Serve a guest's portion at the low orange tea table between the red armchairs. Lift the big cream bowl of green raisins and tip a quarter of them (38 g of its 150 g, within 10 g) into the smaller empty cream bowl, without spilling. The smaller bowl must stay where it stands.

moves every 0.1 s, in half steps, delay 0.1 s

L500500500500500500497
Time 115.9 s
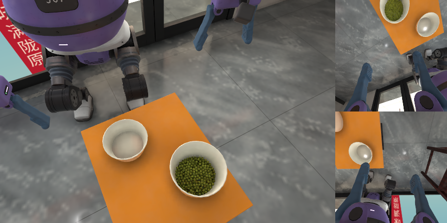C557 R423604306500600500402500480100e351558340 L531586351500600500402500480100e557541426

L504524485494494501500
L510562465486484502489
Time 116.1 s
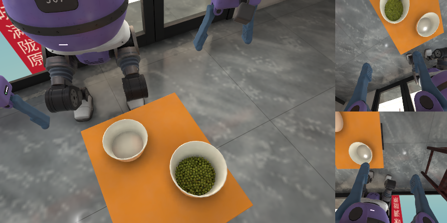C557 R423604306500600500402500480100e351558340 L531586350500600499402500479100e557541426

L515586451479476503500
L516590449475474503489
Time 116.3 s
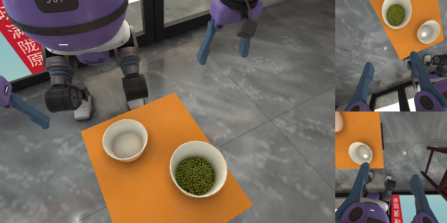C557 R423604306500600500402500480100e351558340 L533597344499600491405496469089e557545426

L512588450475474503500
L511586453475474503487
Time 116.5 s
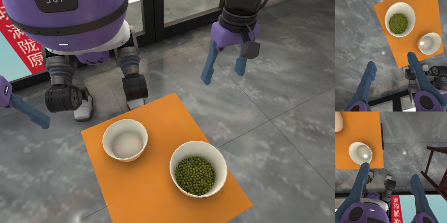C557 R423604306500600500402500480100e351558340 L535607338499598482408492461078e557549425

L510584456473474504500e498522496
L509580458473474504489
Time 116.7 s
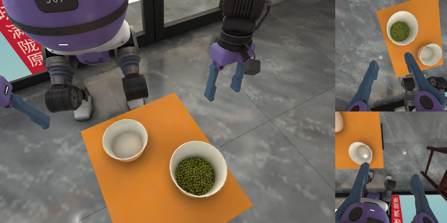C557 R423604306500600500402500480100e351558340 L536617334501596473413487453065e557551425

L508574461473474504500
L508574465474474501493
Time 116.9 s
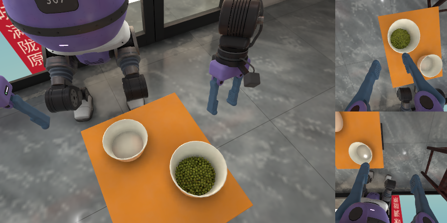C557 R423604306500600500402500480100e351558340 L537625329502593464418481446054e556554424

L505570469474472501500
L502568471473472504500
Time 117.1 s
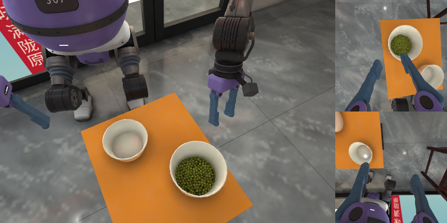C557 R423604306500600500402500480100e351558340 L538633326507590456424476439047e555558423

L502564475473474504500
L502560479475474503500
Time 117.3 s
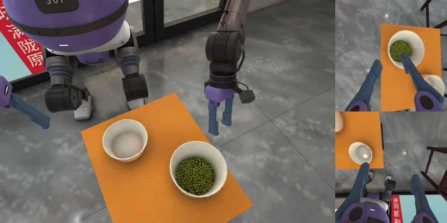C557 R423604306500600500402500480100e351558340 L538640323510585449431469435047e554562422

L498556481475474503500
L497552484473474504497
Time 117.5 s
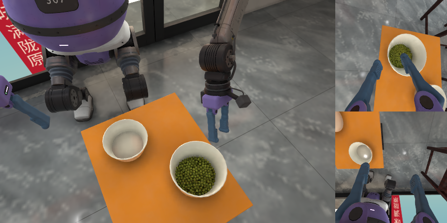C557 R423604306500600500402500480100e351558340 L538647321515580442438462431047e553567421

L498538490479480503500
L500516496
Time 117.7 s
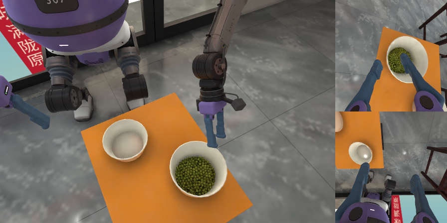C557 R423604306500600500402500480100e351558340 L538651320519576437444456430044e551572421

hold
hold
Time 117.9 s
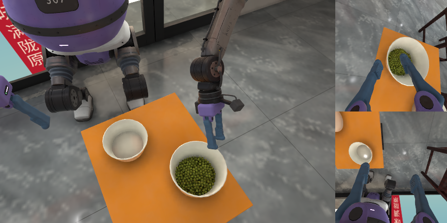C557 R423604306500600500402500480100e351558340 L538651319519575437445455430044e551573421

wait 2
L497530497
L493560494500500500494e480528481
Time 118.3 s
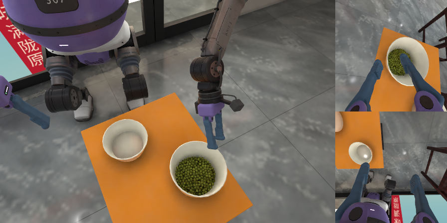C557 R423604306500600500402500480100e351558340 L538651319519575437445455430044e551573421

L491570495e475534479
L493562494500500500486e476534482
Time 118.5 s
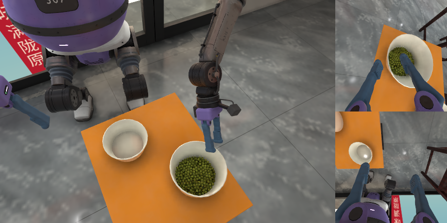C557 R423604306500600500402500480100e351558340 L537660319519575437445455430041e548578418

L494552496e478532486
L497540497e482524490
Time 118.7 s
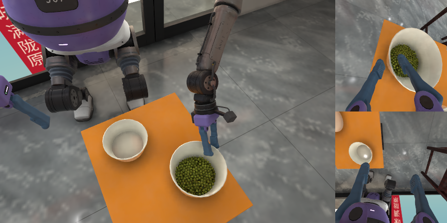C557 R423605306500600500402500480100e351558340 L536667318519575437444455430030e545581416

L497520499e490512493
Le497504499
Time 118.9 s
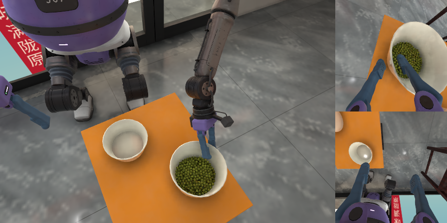C557 R423604306500600500402500480100e351558340 L535670318519575437444455430030e544583416

hold
L500500500500500500470
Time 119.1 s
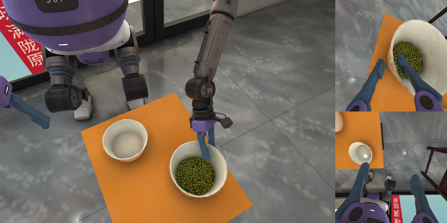C557 R423604306500600500402500480100e351558340 L535670318519575437444455430030e544583416

hold
hold
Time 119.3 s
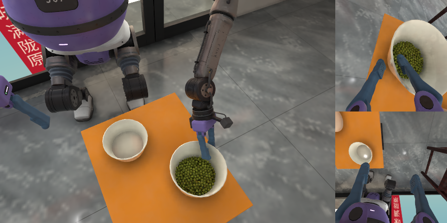C557 R423604306500600500402500480100e351558340 L535671318519575437444455430024e544583416

hold
hold
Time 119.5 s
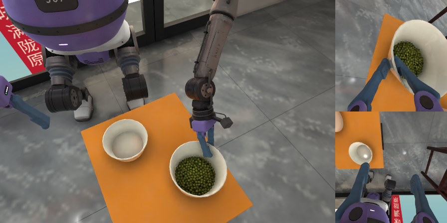C557 R423604306500600500402500480100e351558340 L535671318519575437444455430007e544583416

hold
hold
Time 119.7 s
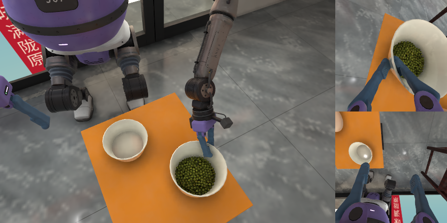C557 R423604306500600500402500480100e351558340 L536671318519576437444456430006e544583415

hold
hold
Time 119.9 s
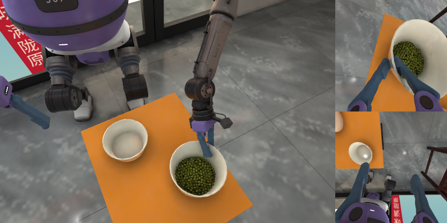C557 R423604306500600500402500480100e351558340 L535671318520576438444456429006e544583415

hold
hold
L499496498
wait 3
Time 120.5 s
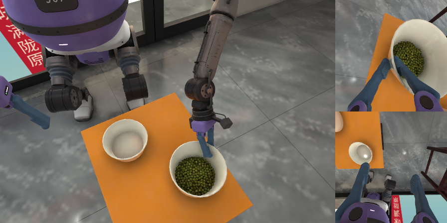C557 R423604306500600500402500480100e351558340 L535671318519576438444456430006e544583415

L491470504499500503500
L477446513503500505500
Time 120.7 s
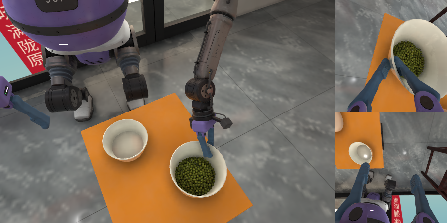C557 R423605306500600500402500480100e351558340 L535669318519576438444457429006e545582416

L450444525509502516500
L424454540516504526500e523458507
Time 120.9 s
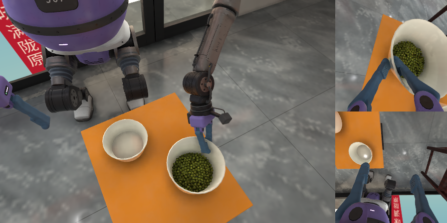C557 R423604306500600500402500480100e351558340 L530663321515579441446457428006e547578417

L410460548518504529500
L406462550517504527500
